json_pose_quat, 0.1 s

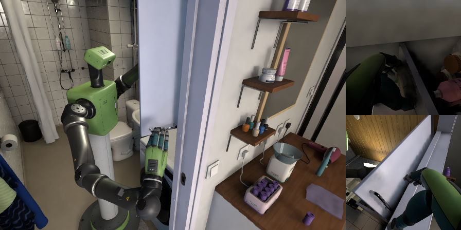R 539 -382 1279, -5 99 -12, -11 11 99, 96, tips 15 -12 123, 21 104 125, 4 106 125, -12 107 121, -28 104 102. L 668 46 1516, 52 56 -64, -75 66 -4, 75, tips 14 -3 125, 21 -93 125, 4 -93 125, -12 -88 121, -28 -89 109. Camera 694 -925 1695, -17 87 -46, 97 22 6
{"right": {"position": [0.539, -0.382, 1.279], "rotation": [0.021, -0.058, 0.746, 0.663], "gripper": 0.096, "thumb": [0.015, -0.012, 0.123], "index": [0.021, 0.104, 0.125], "middle": [0.004, 0.106, 0.125], "ring": [-0.012, 0.107, 0.121], "little": [-0.028, 0.104, 0.102]}, "left": {"position": [0.668, 0.046, 1.516], "rotation": [0.393, -0.381, 0.822, 0.161], "gripper": 0.075, "thumb": [0.014, -0.003, 0.125], "index": [0.021, -0.093, 0.125], "middle": [0.004, -0.093, 0.125], "ring": [-0.012, -0.088, 0.121], "little": [-0.028, -0.089, 0.109]}}

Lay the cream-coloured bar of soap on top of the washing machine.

{"right": {"thumb": [0.015, -0.013, 0.122], "index": [0.021, 0.106, 0.124], "little": [-0.029, 0.105, 0.102]}, "left": {"position": [0.667, 0.045, 1.519], "rotation": [0.393, -0.380, 0.822, 0.161], "gripper": 0.060, "thumb": [0.015, -0.025, 0.124], "index": [0.021, -0.081, 0.126], "middle": [0.004, -0.085, 0.125], "ring": [-0.013, -0.088, 0.121]}}
